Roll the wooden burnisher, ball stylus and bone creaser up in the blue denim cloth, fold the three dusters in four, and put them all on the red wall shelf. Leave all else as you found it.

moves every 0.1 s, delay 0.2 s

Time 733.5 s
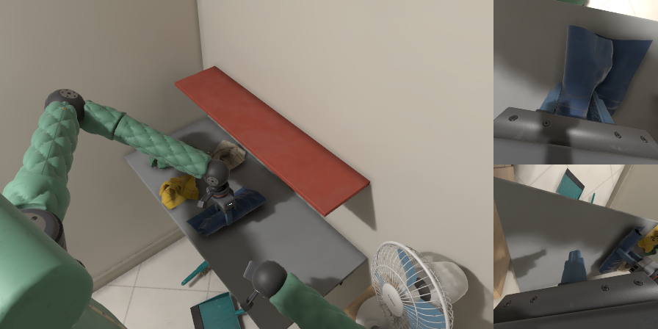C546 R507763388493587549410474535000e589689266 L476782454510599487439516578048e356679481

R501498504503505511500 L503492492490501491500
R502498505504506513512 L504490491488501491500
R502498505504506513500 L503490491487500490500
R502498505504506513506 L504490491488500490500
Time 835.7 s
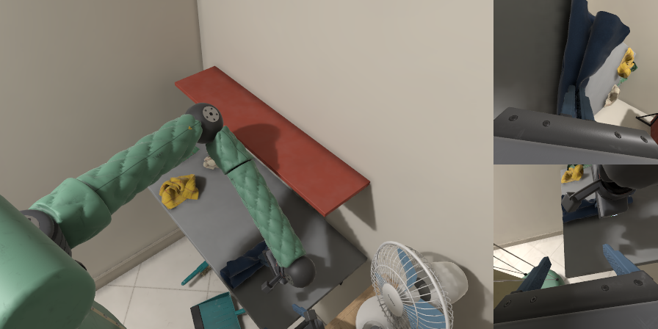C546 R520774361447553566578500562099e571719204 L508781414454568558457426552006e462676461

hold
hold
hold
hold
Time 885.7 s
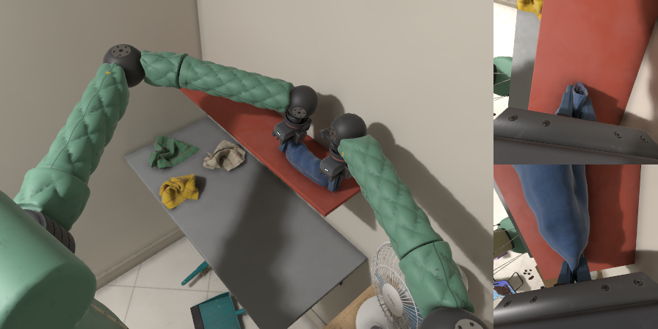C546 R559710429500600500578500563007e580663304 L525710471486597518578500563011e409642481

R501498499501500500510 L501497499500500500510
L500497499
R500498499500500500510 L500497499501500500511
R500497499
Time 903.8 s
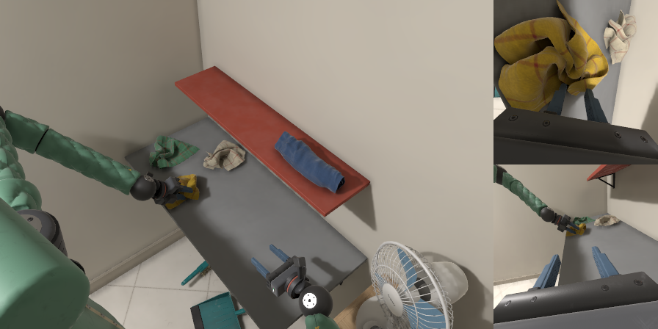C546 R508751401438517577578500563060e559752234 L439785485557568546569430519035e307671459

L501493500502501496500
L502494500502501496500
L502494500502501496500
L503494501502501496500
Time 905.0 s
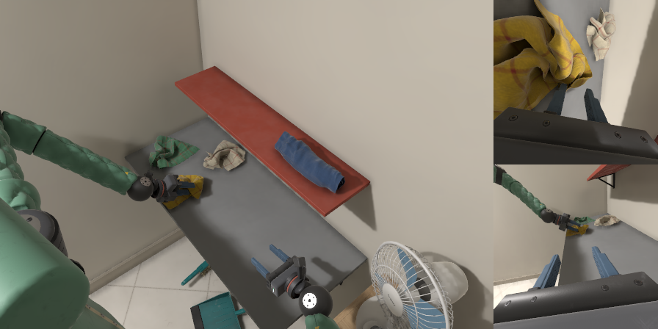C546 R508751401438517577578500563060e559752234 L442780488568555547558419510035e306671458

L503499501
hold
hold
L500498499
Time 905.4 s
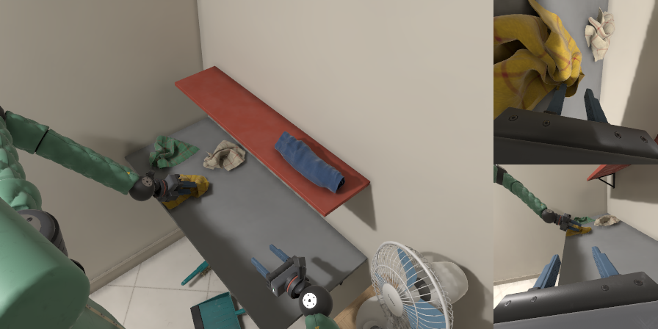C546 R508751401438517577578500563060e559752234 L443780489569555548558419510035e307671459

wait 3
L500499499500501500500
L501500499499502500497
L502500498498505500500
L503501498497507499494
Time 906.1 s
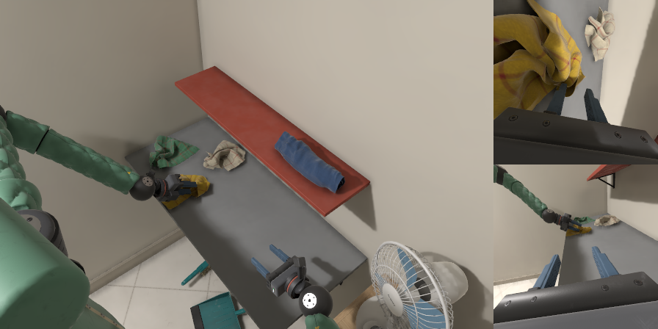C546 R508751401438517577578500563060e559752234 L444780489569555547558419509035e307671459

L503502499496509499500
L503503499495509499500
L504502498495509499500
L504502499496507499500
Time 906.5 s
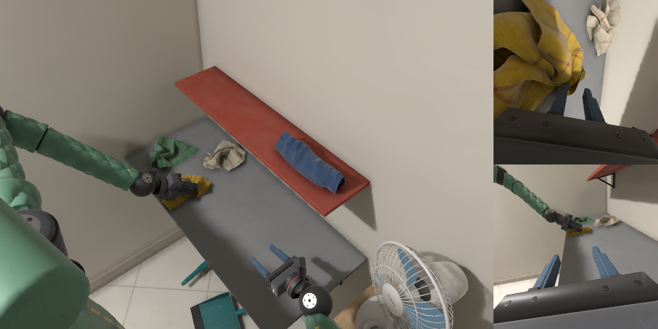C546 R508751401438517577578500563060e559752234 L445782489574556537558419507029e307671459

L504501500498505500500
L504501502499503500497
L504500502
L504500502
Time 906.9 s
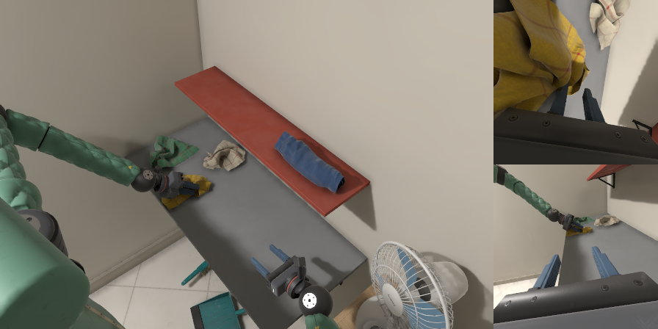C546 R508751401438517577578500563060e559752234 L447783489577557527558419506029e308671460

L504499502
L505499502
L505499503
L504499503
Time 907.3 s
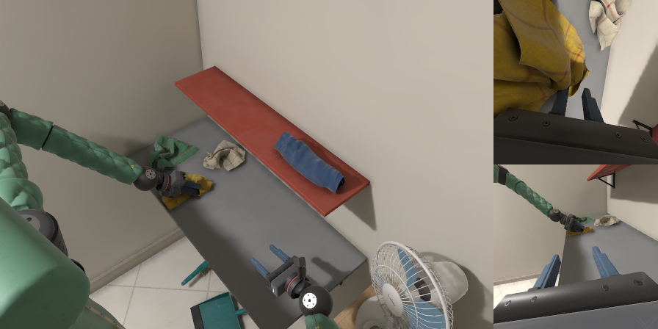C546 R508751401438517577578500563060e559752234 L449784491578557526558419506026e310671461

L504498502
L504498502
L504498502
L503498502
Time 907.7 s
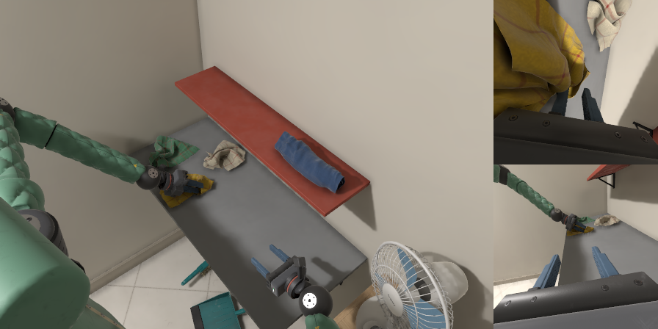C546 R508751401438517577578500563060e559752234 L451784492578557526558419506026e312672462

L502498501
L501498500
hold
hold
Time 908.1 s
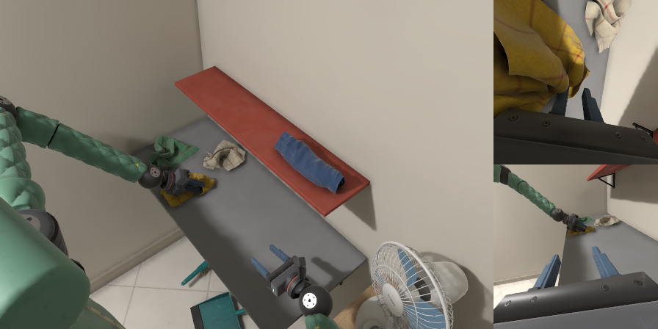C546 R508751401438517577578500563060e559752234 L452785494578557527558419506026e313672463

hold
L500497499500500501500
L500497499500500502500
L500498499499500504500
L500498499499501506503
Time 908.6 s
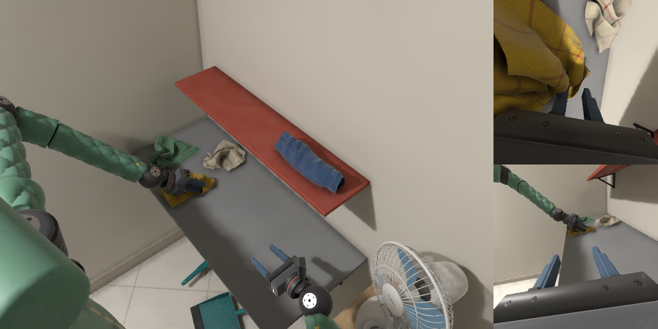C546 R508751401438517577578500563060e559752234 L452785494577558526559419506026e313672463

L501497499499502507500
L501497499499502507500
L501498498499502507500
L500498498498502508500
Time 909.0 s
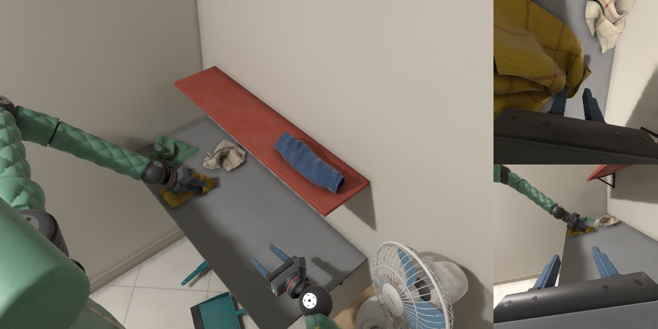C546 R508751401438517577578500563060e559752234 L452784494572565524565425506029e313672463

L500498498498502509500
L500498499498502509500
L501499498499502508500
L502499498499502506500
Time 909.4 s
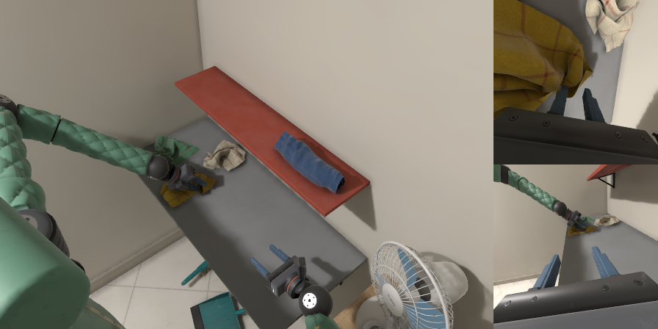C546 R508751401438517577578500563060e559752234 L452784494565573520574433506029e314671464

L504498499499501504500
L505498500
L505498500
L505499500
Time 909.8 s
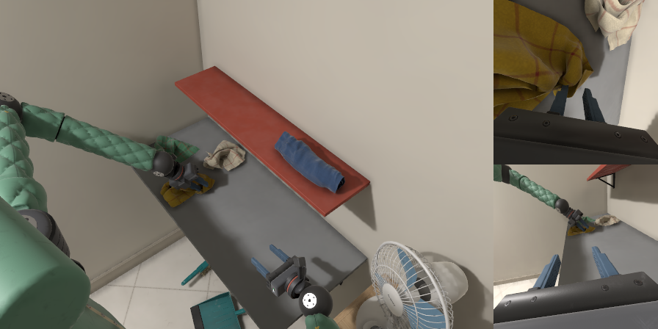C546 R508751401438517577578500563060e559752234 L453784494560578518579439506029e317671465

L505498500
L505498500
L505498500
L505499499
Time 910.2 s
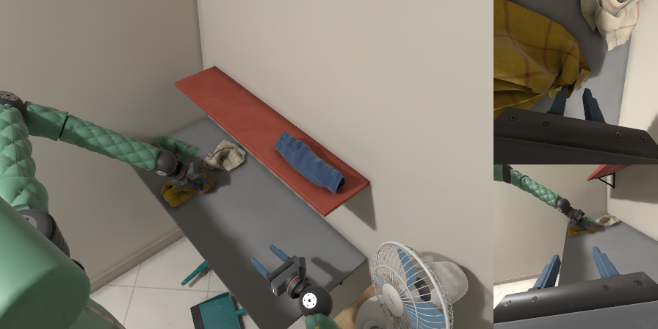C546 R508751401438517577578500563060e559752234 L456784494559578518579439506029e319671467

L505499499
hold
L502498499
hold
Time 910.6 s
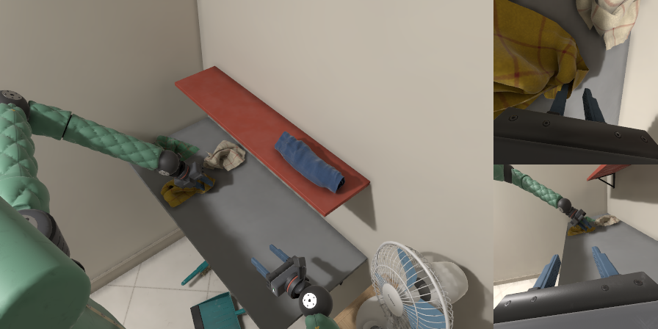C546 R508751401438517577578500563060e559752234 L458785495559578518579439506029e321671468

hold
hold
L499499498500500500495
hold
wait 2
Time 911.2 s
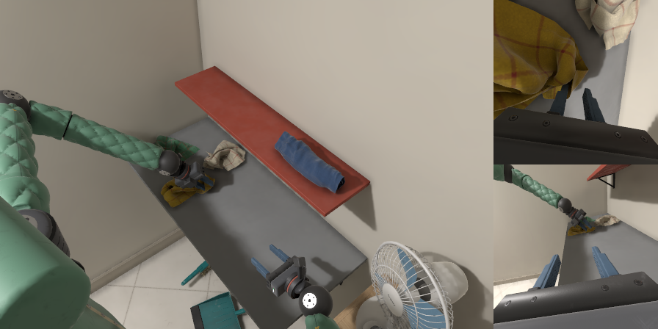C546 R508751401438517577578500563060e559752234 L458785495559578518579439506029e321672468

L500499499500500500494
hold
L499499499501500500494
hold
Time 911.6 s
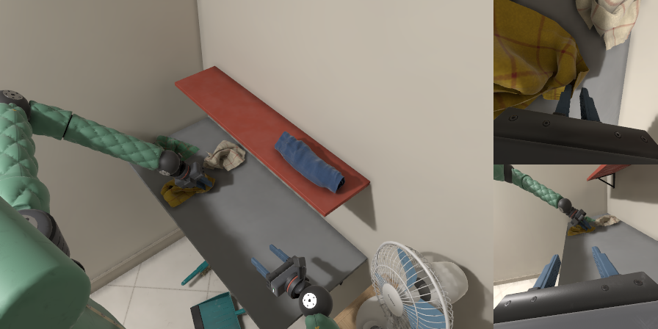C546 R508751401438517577578500563060e559752234 L458785495559578518579439506018e321672468

L499499498500500500500
hold
L500499499500500500496
hold
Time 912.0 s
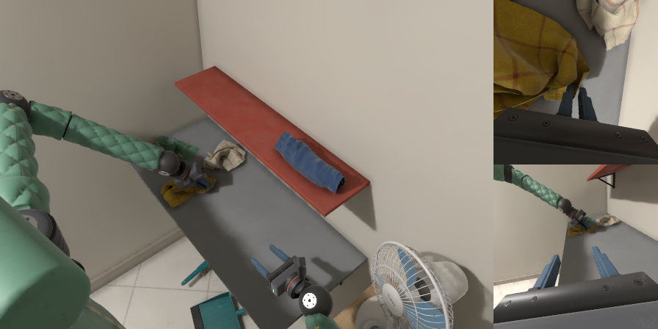C546 R508751401438517577578500563060e559752234 L458785495559578518579439506012e321672468

L499499498500500500495
L499499498
hold
hold
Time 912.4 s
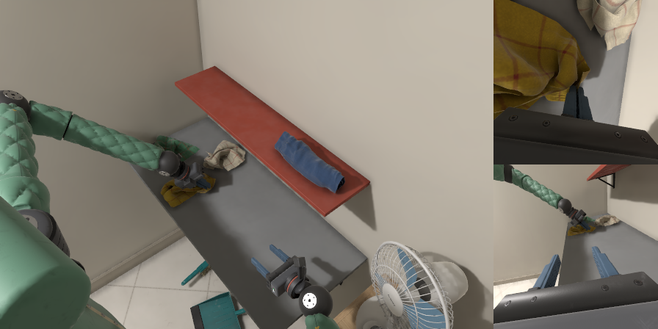C546 R508751401438517577578500563060e559752234 L458785495559578518579439506002e321672468

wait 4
L499497498
L499495498500499501500
L500491497499497502500
L500488495498496503500
L500486495498495504500
L500484495498494504500
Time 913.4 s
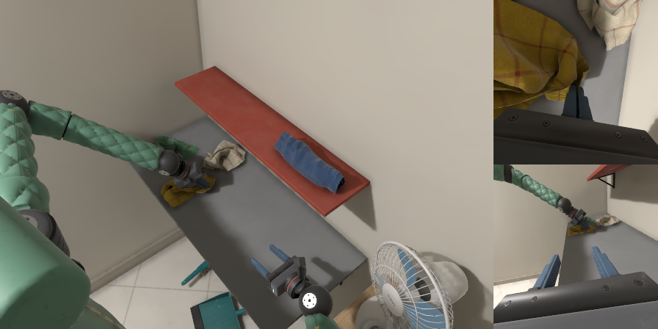C546 R508751401438517577578500563060e559752234 L458784495558579518579440508002e321671468

L501483495497493504500
L500483495497493504500
L500485495498494504500
L500486495498495504500
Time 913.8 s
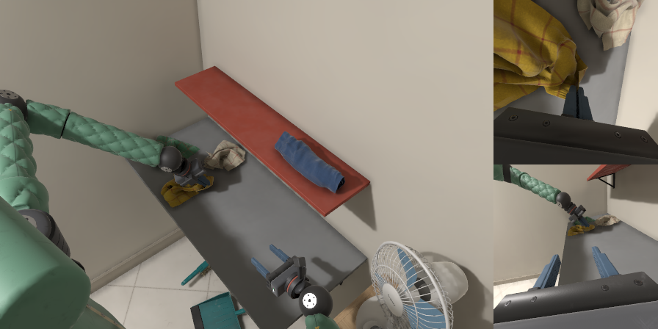C546 R508751401438517577578500563060e559752234 L458778493552583520582445517002e320671467

L500490496498497503500
L500493497
L500496498500499500500
hold
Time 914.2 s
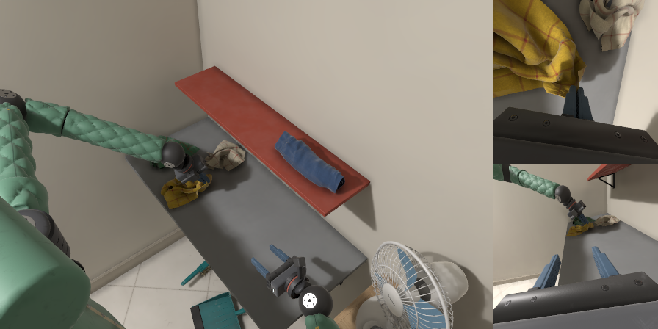C546 R508751401438517577578500563060e559752234 L458773492546586521583450524002e320670467

hold
hold
L499495498499499501500
L498490496499498502500
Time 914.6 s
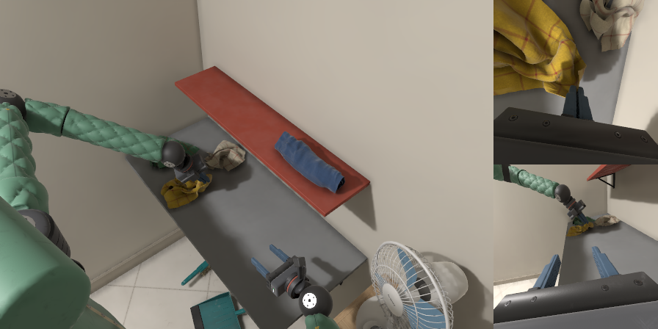C546 R508751401438517577578500563060e559752234 L458773491546586521583450525002e319670467

L496480493498495503500
L493471489497492504500
L491464487497490506500
L491460486496489507500
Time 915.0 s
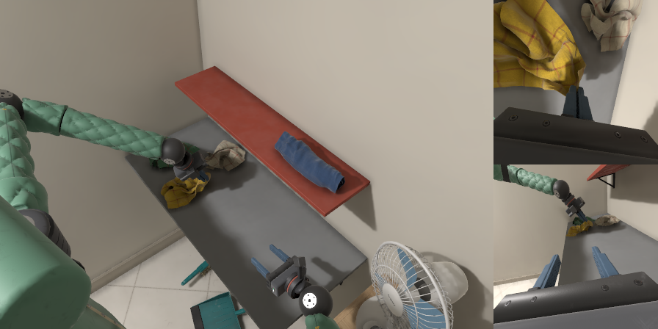C546 R508751401438517577578500563060e559752234 L457768490543588521583453531002e318670466

L492459486496489507500
L493459486496489506500
L496458484496491505500
L499459483496493504500
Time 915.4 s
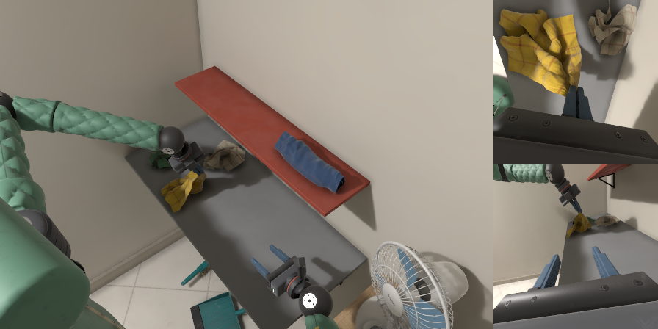C546 R508751401438517577578500563060e559752234 L453752484531592522581462546002e315669464

L503459483497495503500
L505459483498497502500
L506459482498498502500
L506459482498498502500
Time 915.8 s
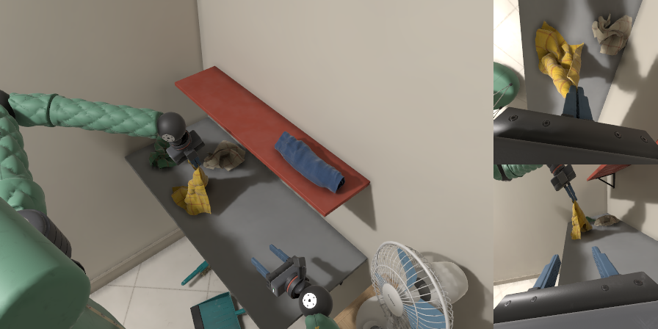C546 R508751401438517577578500563060e559752234 L453735478525595520578468555002e315667464

L507459482498497502500
L507461482497497502500
L508462481
L509465480498498502500
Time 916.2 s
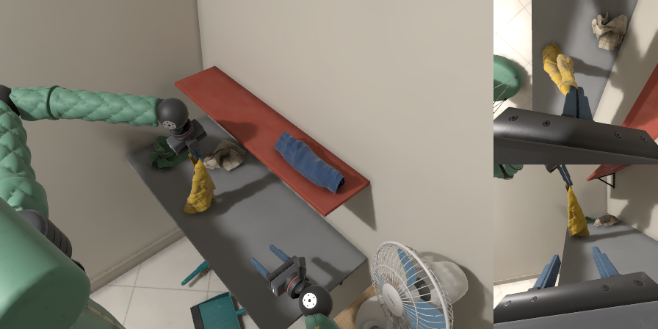C546 R508751401438517577578500563060e559752234 L456718471522596518576472558002e318666466

L511470478498499502500
L514474476498499502500e528486512
L516477476498500502500e531485513
L516477476498500502500
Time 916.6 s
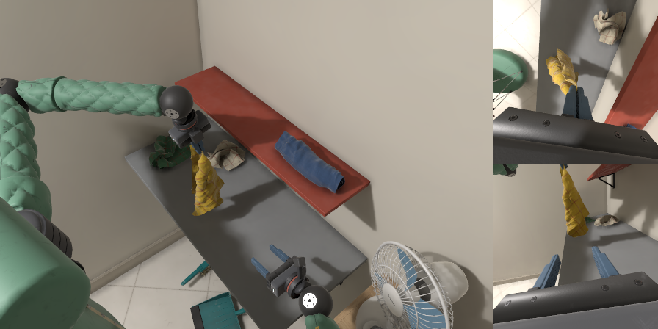C546 R508751401438517577578500563060e559752234 L461705463519597515576476561002e325663470

L516479475498500503500
L515480476498500503500
L514481478498500502500
L512483480
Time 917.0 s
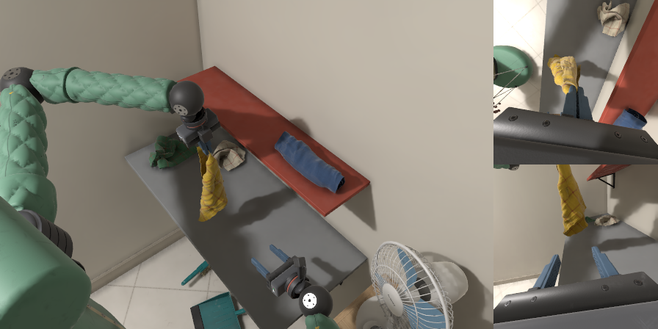C546 R508751401438517577578500563060e559752234 L468697454515598513576480561002e336657475

L508487485499500501500
L505491490
hold
hold
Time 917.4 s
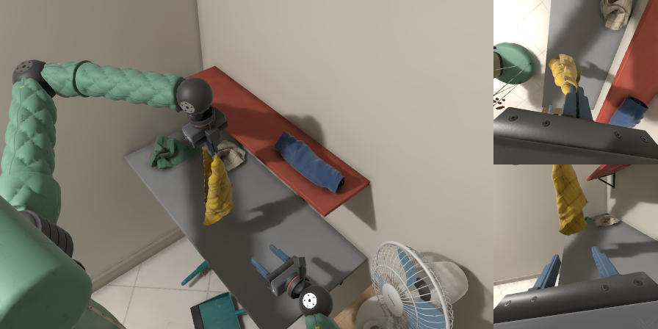C546 R508751401438517577578500563060e559752234 L472691447514598511577483562002e345653478

hold
hold
hold
L500499497
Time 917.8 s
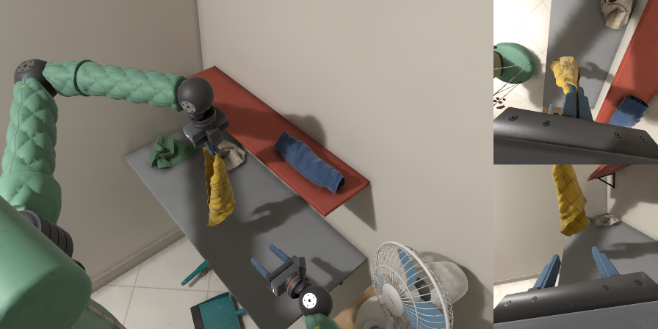C546 R508751401438517577578500563060e559752234 L473691447514598511577483562002e346653478

hold
hold
hold
hold
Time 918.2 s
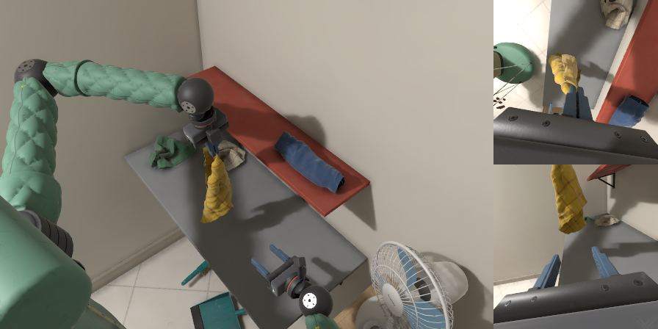C546 R508751401438517577578500563060e559752234 L473691446514598511577483562002e347653478

hold
L499498498
hold
hold
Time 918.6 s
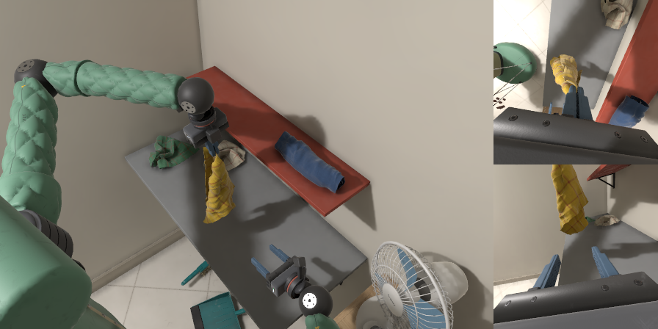C546 R508751401438517577578500563060e559752234 L473691446514598511577483562002e347653478

hold
hold
hold
hold
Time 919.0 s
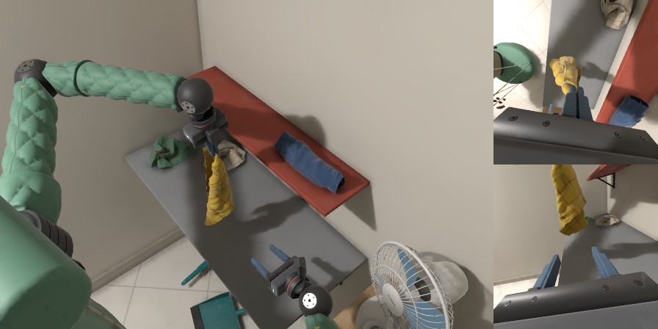C546 R508751401438517577578500563060e559752234 L473691446514598511577483562002e346653478

hold
hold
hold
hold
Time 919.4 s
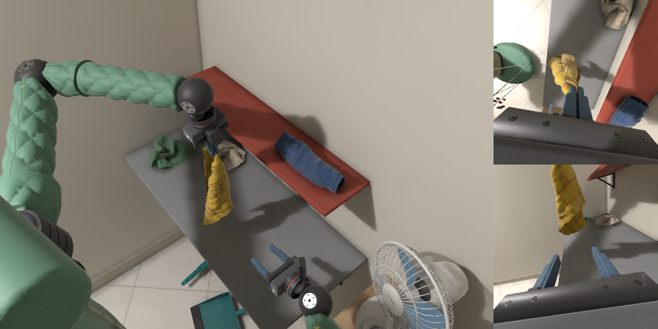C546 R508751401438517577578500563060e559752234 L473691446514598511577483562002e346653478

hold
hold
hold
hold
